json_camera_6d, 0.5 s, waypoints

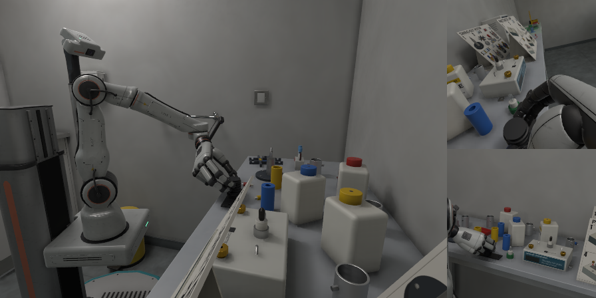R 29 115 820, 70 70 -17, -42 21 -88, 42, tips 21 33 176, 33 97 178, 9 97 178, -14 60 80, -31 60 72. Base. Camera 1224, 0 -97 -23
{"arm": {"position": [0.029, 0.115, 0.820], "rotation": [0.579, -0.687, -0.439, -0.423, 0.207, -0.882], "gripper": 0.042, "thumb": [0.021, 0.033, 0.176], "index": [0.033, 0.097, 0.178], "middle": [0.009, 0.097, 0.178], "ring": [-0.014, 0.060, 0.080], "little": [-0.031, 0.060, 0.072]}, "base": [0.000, 0.000, 0.000]}

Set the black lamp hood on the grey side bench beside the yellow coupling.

{"arm": {"position": [0.030, 0.119, 0.820], "rotation": [0.583, -0.683, -0.440, -0.422, 0.209, -0.882], "gripper": 0.039, "thumb": [0.021, 0.032, 0.177], "index": [0.033, 0.098, 0.178], "middle": [0.009, 0.098, 0.178], "ring": [-0.014, 0.059, 0.080], "little": [-0.031, 0.059, 0.072]}, "base": [0.000, 0.000, 0.000]}
